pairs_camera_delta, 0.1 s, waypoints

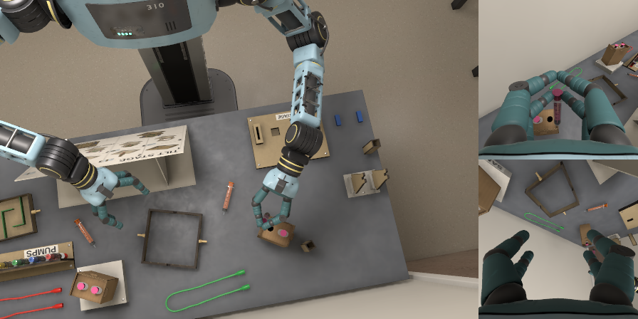R -271 109 1052, 46 50 73, 59 -79 17, 84, tips 19 -50 131, 19 50 131, -19 50 131, -19 -50 131. L 59 148 1047, -41 89 20, -89 -44 12, 0, tips 18 4 130, 19 -9 131, -19 -14 130, -19 11 131. Base. Camera 2101, 0 -21 -98

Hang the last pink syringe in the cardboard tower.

R: position x=+0 y=+0 z=+0 rotation rx=-0.1 ry=-0.2 rz=-0.7 thumb thumb_x=+0 thumb_y=+0 thumb_z=+0 index index_x=+0 index_y=+0 index_z=+0 middle middle_x=+0 middle_y=+1 middle_z=+0 ring ring_x=+0 ring_y=-1 ring_z=+0 | L: position x=+21 y=+20 z=-13 rotation rx=-8.9 ry=-6.6 rz=-4.2 thumb thumb_x=+0 thumb_y=-2 thumb_z=-1 index index_x=+0 index_y=+4 index_z=-2 middle middle_x=+0 middle_y=+4 middle_z=-1 ring ring_x=+0 ring_y=-4 ring_z=-1 | base forward=+0 left=+0 turn_left=+0.0
